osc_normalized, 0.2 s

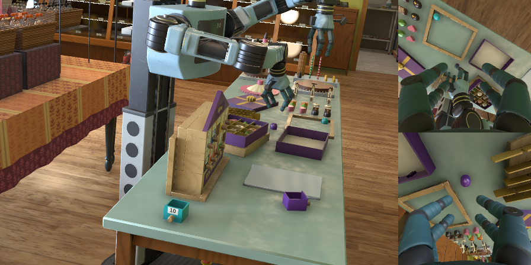R 310 245 100, 2 33 -94, -100 9 1, 37, tips 19 -27 131, 19 26 131, -19 26 131, -19 -27 131. L 423 281 318, 0 0 -100, 64 -77 0, 54, tips 19 36 131, 19 -35 131, -19 -35 131, -19 36 131. Base. Camera 900 -1552 582, -43 84 -32, 87 48 9

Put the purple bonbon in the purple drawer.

[-0.002, 0.028, -0.083, 0.012, 0.003, -0.037, 0.34, 0.000, 0.000, 0.000, 0.000, 0.000, 0.000, 0.000, 0.000, 0.000, 0.000, 0.000, 0.000, 0.000, 0.000, 0.000, 0.000, 0.000, 0.000, 0.03, 0.000, 0.000, 0.000, 0.000, 0.000, 0.000, 0.000, 0.000, 0.000, 0.000, 0.000, 0.000, 0.000, 0.000, 0.000]
